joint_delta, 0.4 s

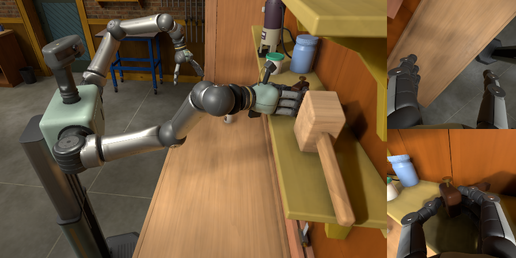R joints 91 -2 34 81 39 -92 17, 743 -429 1686, 98 16 -14, 16 -99 -1, 32, tips 0 -28 144, 23 20 145, 0 22 145, -23 23 145. L joints 149 35 -129 86 -76 47 152, 577 243 1462, 18 -21 -96, -95 -27 -12, 126, tips 0 76 145, 23 -74 147, 0 -74 147, -23 -74 147. Torso joints 927. Camera 352 -962 2009, 16 80 -58, 98 -21 -2

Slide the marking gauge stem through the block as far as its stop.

R491502483505509522510485t500518494i500489497m500485497r500492499
